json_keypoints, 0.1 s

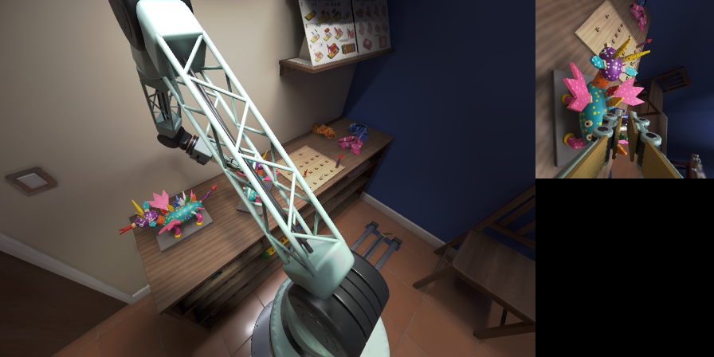R 651 -160 240, -49 -65 -58, -67 -15 73, 10. Camera 44 159 832, 56 -45 -70, -63 -78 0
{"arm": {"points": [709.9, -82.4, 310.2, 660.8, -157.7, 229.3, 640.6, -162.1, 251.4]}}

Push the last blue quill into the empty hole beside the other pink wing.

{"arm": {"points": [728.3, -51.3, 256.0, 673.1, -134.2, 188.2, 661.0, -136.5, 203.9]}}
